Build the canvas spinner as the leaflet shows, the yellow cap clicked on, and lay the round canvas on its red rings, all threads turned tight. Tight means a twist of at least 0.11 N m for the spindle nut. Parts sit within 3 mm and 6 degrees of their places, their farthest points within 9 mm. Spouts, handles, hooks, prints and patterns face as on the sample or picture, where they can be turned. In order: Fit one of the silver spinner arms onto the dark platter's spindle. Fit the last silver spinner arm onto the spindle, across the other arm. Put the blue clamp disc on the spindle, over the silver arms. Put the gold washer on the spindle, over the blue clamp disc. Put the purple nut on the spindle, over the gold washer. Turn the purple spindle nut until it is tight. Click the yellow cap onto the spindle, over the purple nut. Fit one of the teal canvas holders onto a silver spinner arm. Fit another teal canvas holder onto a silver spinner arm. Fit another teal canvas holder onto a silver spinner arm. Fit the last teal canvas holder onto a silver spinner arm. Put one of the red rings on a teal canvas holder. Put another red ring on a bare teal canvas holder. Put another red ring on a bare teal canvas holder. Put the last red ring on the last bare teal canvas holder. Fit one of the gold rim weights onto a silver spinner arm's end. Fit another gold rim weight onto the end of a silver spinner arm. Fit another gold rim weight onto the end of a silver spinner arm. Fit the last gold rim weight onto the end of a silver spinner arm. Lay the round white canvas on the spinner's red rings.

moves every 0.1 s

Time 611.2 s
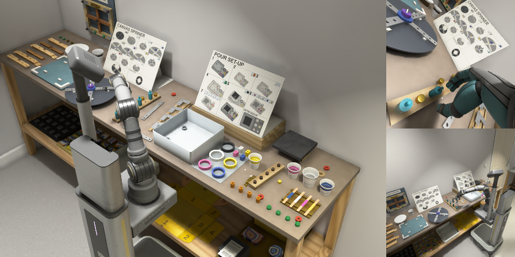C537 R402821729500600500522500598037t513515604i520564605m506564605e422765628

hold
hold
R512492492500503500500t500504500i500495500m500495500
R524485484500505500500
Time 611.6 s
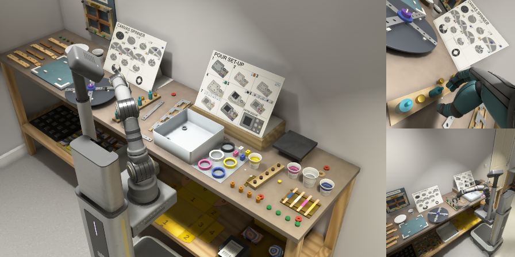C537 R402821729500600500522500598037t513515604i520564605m506564605e422764627

R539485473500509500500t500500501i500499500m499500500
R548490467500511500500t501508499i500497499m500497499
R553495463500513500500t500501500i500499500m500499500
R555498462500514500500t500506499i500497500m500497500
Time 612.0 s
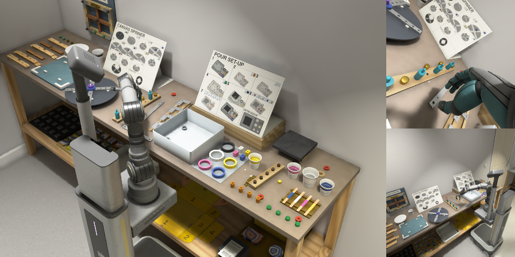C537 R416817719500600500533500594027t513520604i520560605m505560605e430760616

R555500461499514500500t501513497i499493499m500493499
R555500461499513500500t500499500i500500501m500500501
R555500462499513500500i500502500
R555500462500513500500
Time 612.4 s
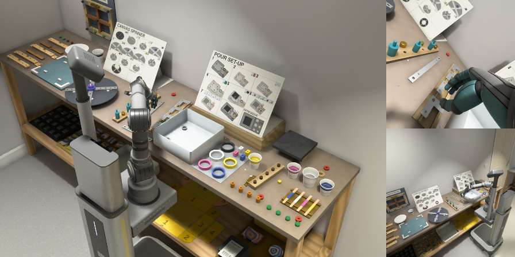C537 R436817705500600500549500587019t513525603i520557605m505557605e437759602

R555501462500514500500e515505466
R555500462499514500500
R555501462499514500500
R555501462499513499500
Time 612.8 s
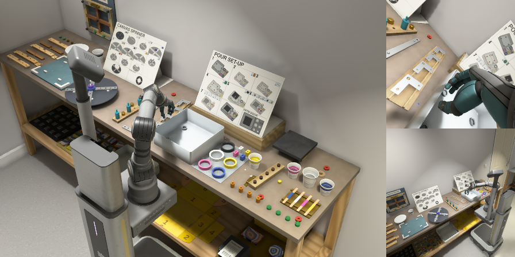C537 R456817691499600500563500578026t513520604i520559605m505559606e442762590

R555500462500513499500
R555500462500513499500e502508477
R555500462499514500500e501508480
R555501462499514500500e499507484
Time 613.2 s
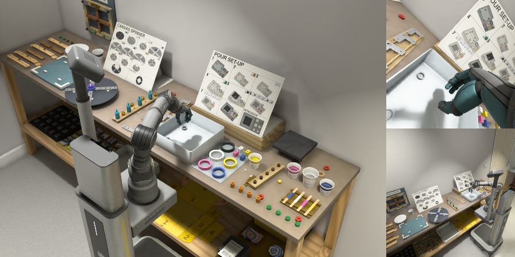C537 R479817676500600501576500565026t513520604i520559605m505559606e443765580

R555501462499514500500e496505488
R554500462500513499500e496503492
R554500462500513499500e497501496
R555500462500513499500e498499500
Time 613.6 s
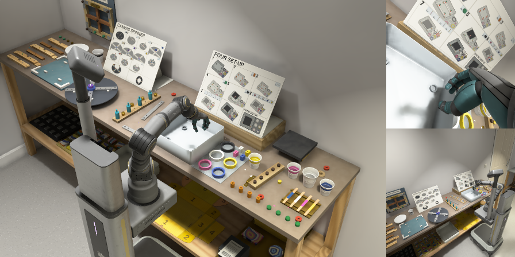C537 R499817662500600501586500551026t513520604i520559605m505559606e442766577

R555501462499513500500e500498505
R555501463499513500500e502496509
R555501463500514500500e505495512
R555500463500514499500e507494515
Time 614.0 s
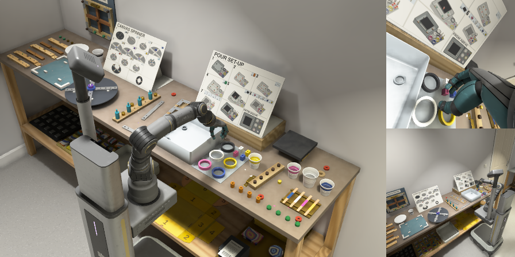C537 R517818650499600500593501537026t513520604i520559605m505559606e443765579

R555500462500514499500e510495518
R555500462499513499500e515496520
R555500463500513499500e521499518
R555500464500513499500e528504511
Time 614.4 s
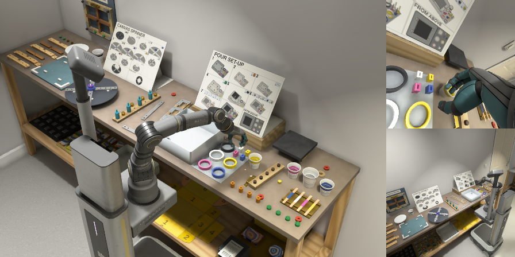C537 R537818636499600500598501521026t513520604i520559605m505559606e448764586

R555499463500514499500e535511502
R555500463500514499500
R555501463500513499500
R555503464499513500500
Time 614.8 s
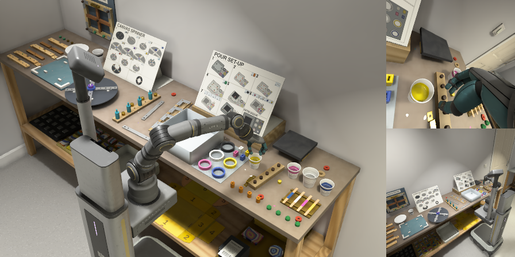C537 R560818620500600501600500502026t513520604i520559605m505559606e462769585

R554509465499513500500
R551518467500513499500
R543531472500511499500
R533541479500508499500
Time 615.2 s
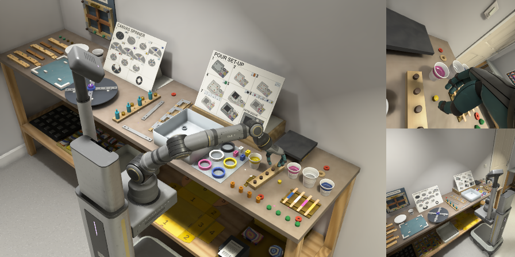C537 R578824607500600501599500486026t513520604i520559605m505559606e477780585

R520541489499505499500
R510533496
R503519500
R501508501500500500500
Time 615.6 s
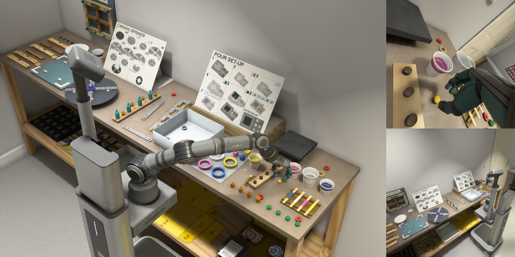C537 R584836604500600500598500482026t513520604i520559605m505559606e482786585

hold
hold
hold
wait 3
R499499501
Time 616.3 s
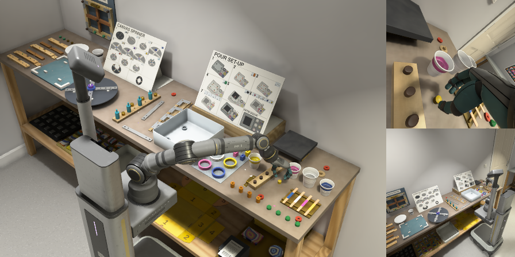C537 R584837604500600500598500482026t513520604i520559605m505559606e482786585

hold
hold
hold
R500510501
R501519501
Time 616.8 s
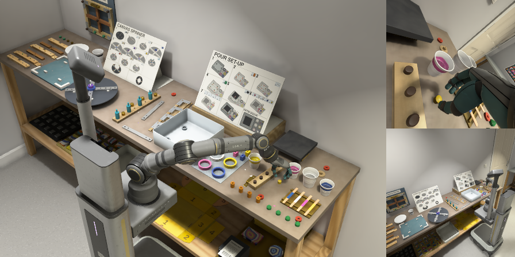C537 R584837605500600500598500481026t513520604i520559605m505559606e482786585

R501523501
R501518500
R500511500
hold
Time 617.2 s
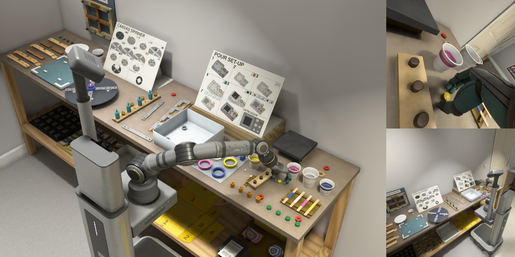C537 R584844605500600500598500482026t513520604i520559605m505559606e483788585

hold
Rt500502501i500499501m500497500
Rt500504501i500496501m500494500
Rt500505500
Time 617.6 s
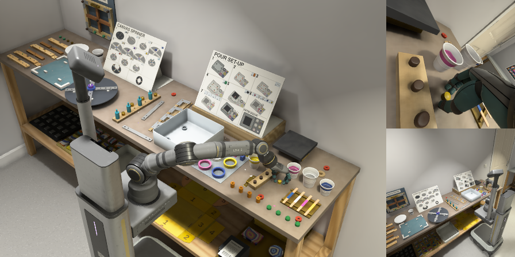C537 R584844605500600500598500482024t513521605i520558606m505557606e483787585

Rt500506500i500493500m500494500
Rt500507499i500493499m500494499
Rt500505500i500492499m500494500
Ri500493499m500497500
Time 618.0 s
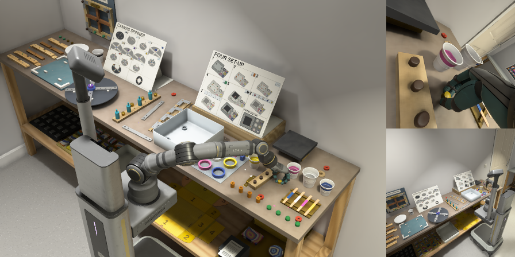C537 R584844605500600500598500482011t513527605i520550605m505550606e483787585

Rt500499500i500495500m500500499
Rt500504499i500499500m500497499
Rt500508497i499498498m500495498
Rt501513496i499496498m500493498
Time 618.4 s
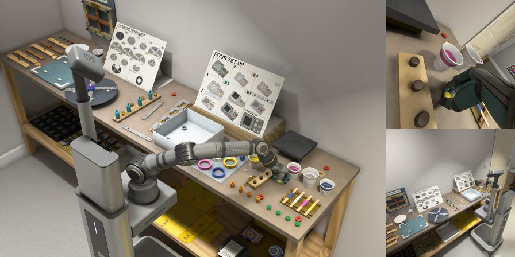C537 R584844605500600500598500482009t513527604i520548605m506549605e483787585

hold
hold
hold
R500486501
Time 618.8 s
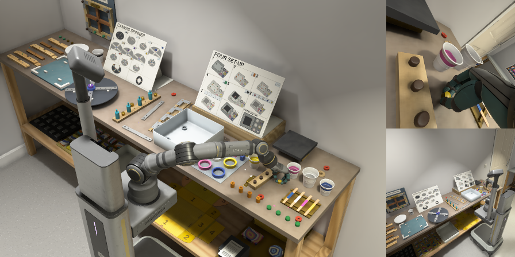C537 R584844604500600500598500482008t513528604i520548605m506549606e483787585

R500470501
R500453500
R500448500
R500454501
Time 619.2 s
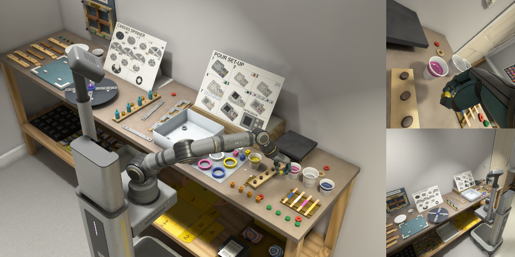C537 R584828605500600500598500482008t513528604i520548605m506549606e482785586

R500466501
R500481501
hold
R500498500
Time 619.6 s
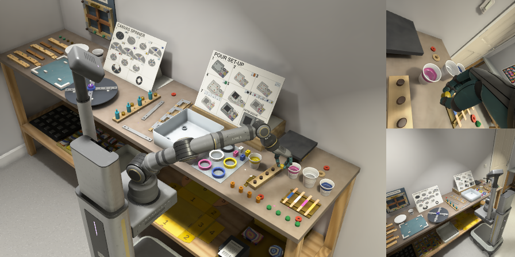C537 R584821605500600500598500482008t513528604i520548605m506549606e482785588

hold
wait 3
Rt501511497m499493497 B500506500
B500516500
B500529500
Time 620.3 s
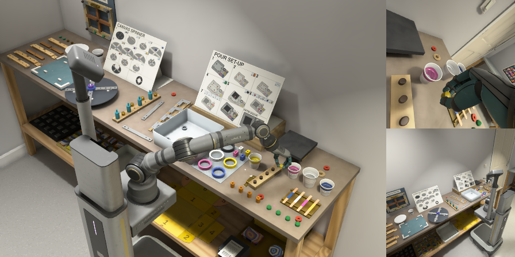C537 R582822606500600500598500482008t513528604i520548605m506549606e480785590

B500539500
B500549499
B500556499
B499562500
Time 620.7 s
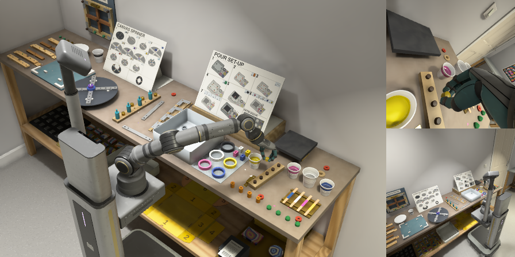C537 R567822619500600500598500481008t513528604i520548605m505549606e465785602

B499565500
B500567499
B500567499
B500564500
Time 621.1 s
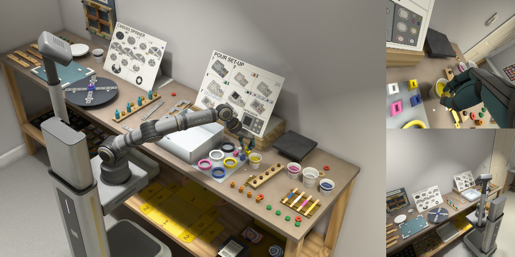C537 R545821637500600500598500481008t513528604i520548605m505549606e443785620

B499558500
B500551499
B500542499
B500532500
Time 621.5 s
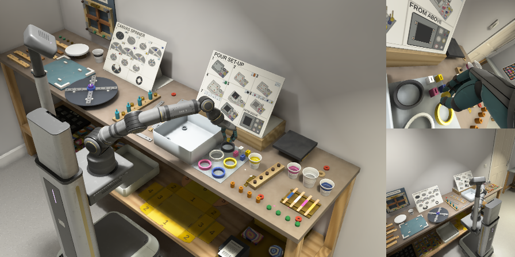C537 R528821651500600500598500481008t513528604i520548605m505549606e426785635

B500521500
B500509500
hold
hold
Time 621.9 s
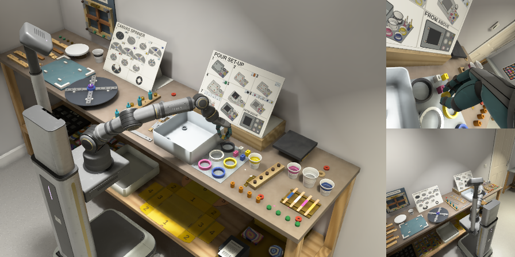C537 R524821655500600500598500481008t513528604i520548605m505549606e422785638

hold
hold
hold
hold
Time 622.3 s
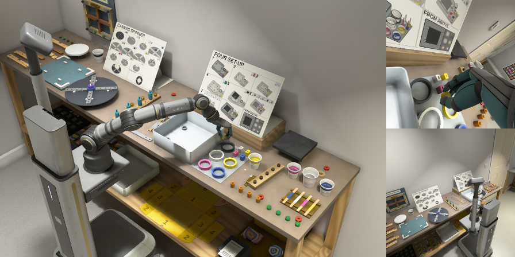C537 R524821654500600500598500481008t513528604i520548605m505549606e422785638

R490492508500497500500
R478485516500494500500
R463484526500490500500
R453489533500488500500
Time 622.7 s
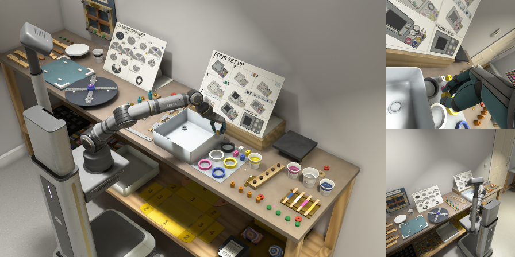C537 R517818659500600500599500488008t513528604i520548605m505549606e416779636

R448495538500486500500
R446499539500486501500
R446501539500485501500
R446501539500485501500
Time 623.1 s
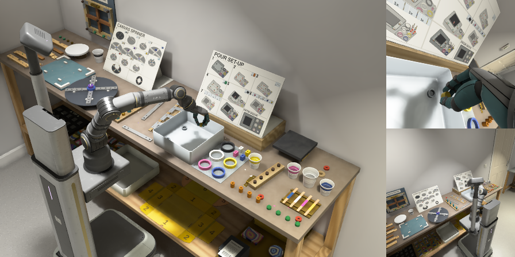C537 R495817674501600500600499508008t513528604i520548605m505549606e400769635

R446501540500485501500
R446501540500486501500t500510497m499493496
R446501539501486501500e471495492
R446500539501485501500e478501483
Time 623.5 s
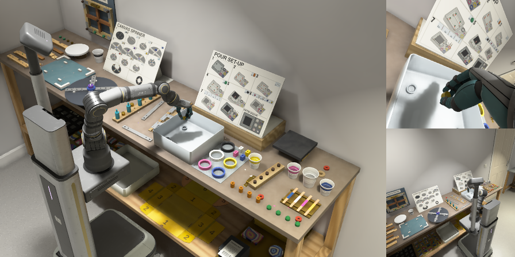C537 R475817688500600499597500525008t513528604i520548605m505548605e387764636

R446499539501485501500e485505479
R446499539500485500500e489506481
R446499539500485500500e493505484
R446499539501485500500e496505487
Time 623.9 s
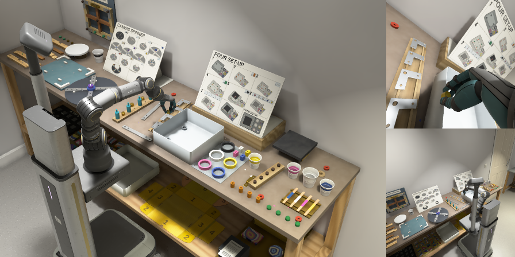C537 R455817702501600499590499543008t513528604i520548605m505548605e382765629

R446499539501485501500e499504491
R446499539501485501500e501503495
R447499540500485501500e503501500
R447499539500485501500e504499504
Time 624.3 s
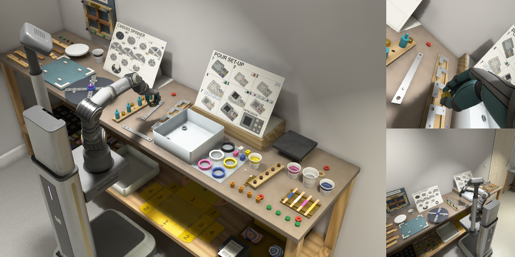C537 R437817714501600500582500557008t513528604i520548605m505548605e382766627

R447500539500485501500e505497508
R446500539501486501500e505495511
R446500539501486500500
R447500539500486500500
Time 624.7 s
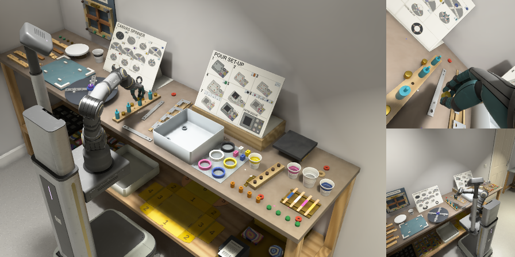C537 R415818730501600500569500572008t513528604i520548605m505548605e383764632

R448500538500485501500
R447500538500485501500
R447500538501485501500
R447501538501486500500
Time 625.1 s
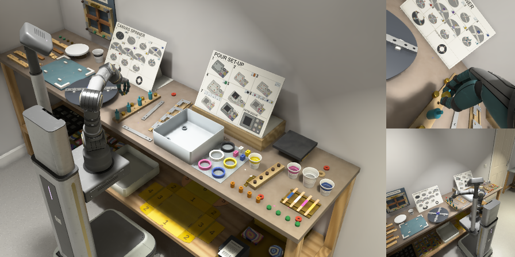C537 R395818744501600500554500584008t513528604i520548605m505548605e382761641

R447501539500486501500
R447500539500485501500
R447500538500485501500
R448500538501485500500
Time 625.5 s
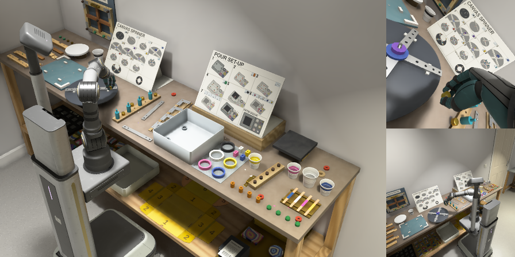C537 R374818758500600499538501593008t513528604i520548605m505548605e377759654

R448500538501486500500t500510497i499495498m501495498
R448501538501486500500
R449502537501486501500
R451503535501486501500
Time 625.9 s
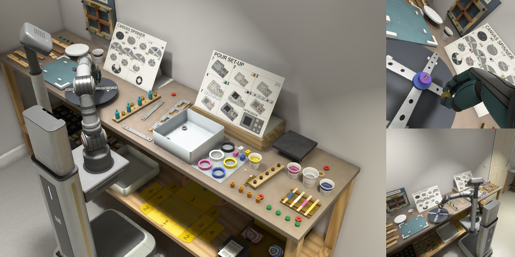C537 R355819771501600500520500598008t513528604i520548605m506549605e369760668

R461504528500489501500
R473505519500492501500e484508520
R487504510e490505510
hold
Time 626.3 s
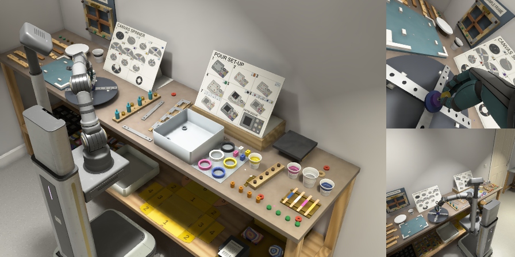C537 R345820778500600499511501599008t513528604i520548605m506549605e363763676

R501500501501500500500
hold
hold
R502502498
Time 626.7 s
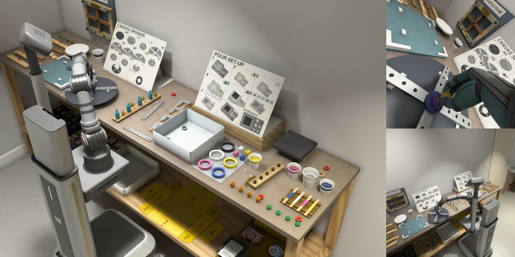C537 R345821778500600500511500599008t513528604i520548605m506549605e363764676

R502505498
R502506499
R503506501
R503505501
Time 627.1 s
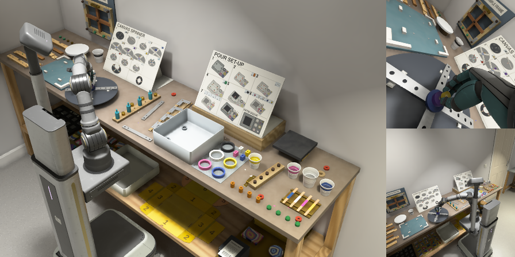C537 R345823778500600500511500599008t513528604i520548605m506549605e363764676

R502504500
R501504499
R501504500
Rt502510496m499494497
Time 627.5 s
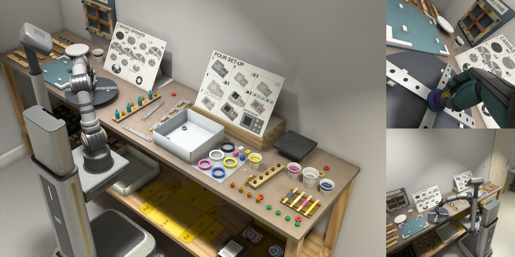C537 R345824778500600500511500599008t513528604i520548605m506549605e363764676

hold
hold
hold
hold
hold
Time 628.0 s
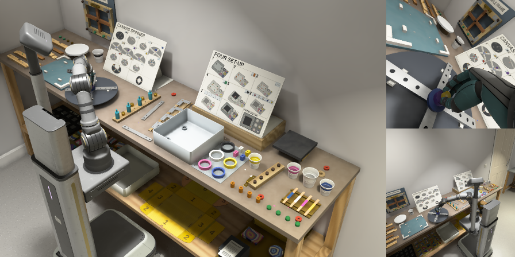C537 R345824778500600500511500599008t513528604i520548605m505548605e363764676

hold
R503499499
hold
hold
R502500499
